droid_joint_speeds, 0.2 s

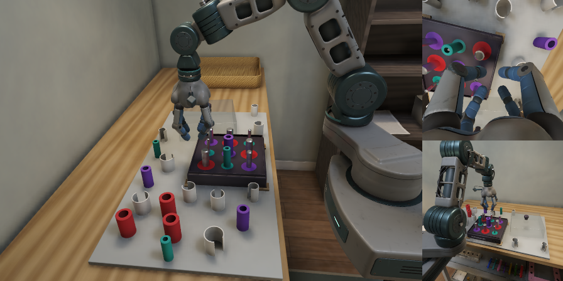R joints 72 -70 25 94 -1 61 32, 525 -167 145, 1 1 -100, 84 -54 0, 39, tips 0 -29 157, 29 0 158, 0 29 157, -29 0 158. Torso joints 576. Base. Camera 370 536 552, 12 -84 -52, -99 -12 -4

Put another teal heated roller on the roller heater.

[-0.16, 0.31, 0.76, -1.02, 0.05, 0.29, -0.19, 0.76, 0.000, 0.000, 0.000, 0.000, 0.000, 0.000, 0.000, 0.000, 0.000, 0.000, 0.000, 0.000, 0.011, 0.000, 0.000, 0.00]
